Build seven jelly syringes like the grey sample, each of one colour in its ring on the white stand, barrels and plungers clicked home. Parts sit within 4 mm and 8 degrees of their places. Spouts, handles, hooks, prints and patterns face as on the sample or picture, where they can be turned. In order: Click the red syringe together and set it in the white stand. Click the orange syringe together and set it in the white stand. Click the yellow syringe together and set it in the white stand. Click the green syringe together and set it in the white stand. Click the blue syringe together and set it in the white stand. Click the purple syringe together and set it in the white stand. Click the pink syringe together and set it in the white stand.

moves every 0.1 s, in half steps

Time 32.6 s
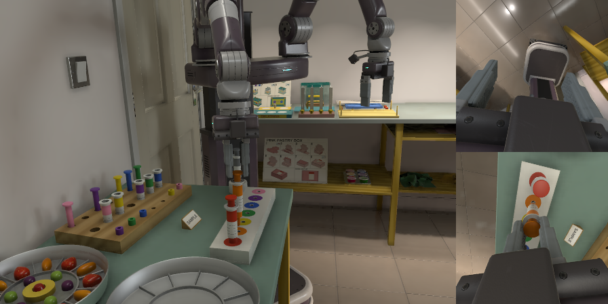C516 R499567449501599489401500487023e490470512 L612550559499600501414500448094e592434591

R498534502
R498536502
R499532504
R500520502
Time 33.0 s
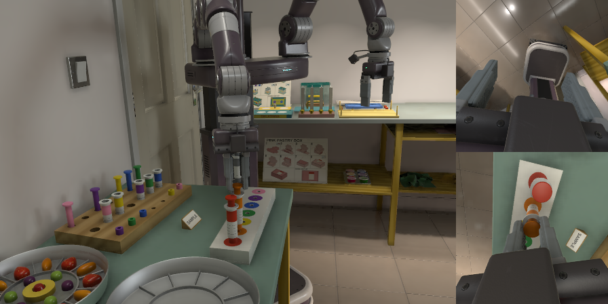C516 R499575449501599490401500487023e490476511 L612550559499600501414500448094e592434591

R500508502
hold
hold
R501498504500500500512
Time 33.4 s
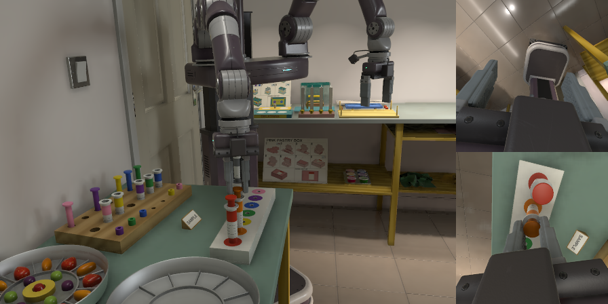C516 R499576449501599489401500487023e490477511 L612550559499600501414500448094e592434591

hold
hold
hold
R498494502
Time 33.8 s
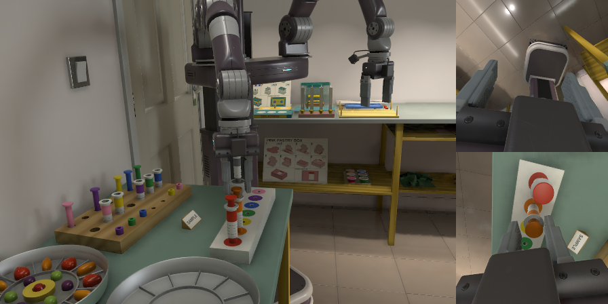C516 R499576449501599489401500487035e490477511 L612550559499600501414500448094e592434591

R498482502
R495470505
R474470522502504500500
R448478544504508499500
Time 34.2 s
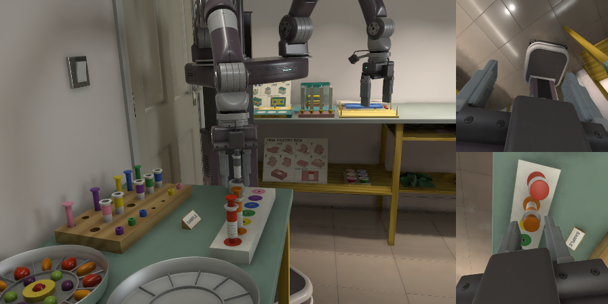C516 R497572451501599490401500488035e489472511 L612550559499600501414500448094e592434591

R426490563504512499500
R411498573504514501500
R406504578506514501500
R406506578506514501500
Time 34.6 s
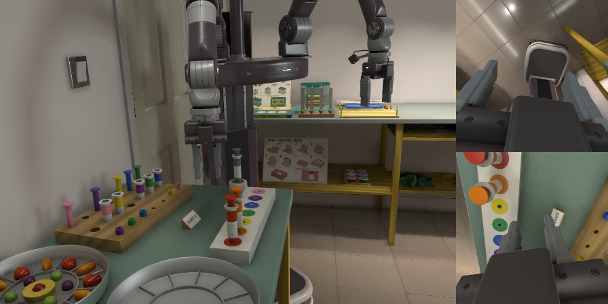C516 R480571464500600492400500497035e479462515 L612550559499600501414500448094e592434591

R406508578506514501500
R406508578506516501500
R406508578506516499500
R406510578504516499500
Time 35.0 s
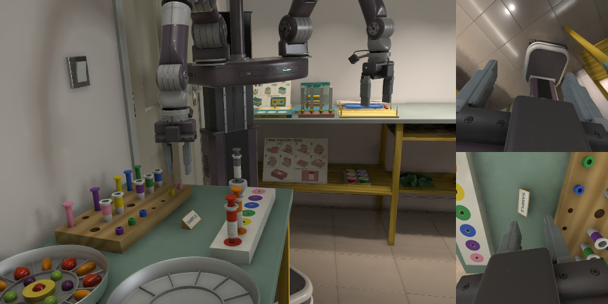C516 R460573479500600496400501508035e466458519 L612550559499600501414500448094e592434591

R406512576504516501500
R406514576504518501500
R406514574504518501500
R406514574504518499500
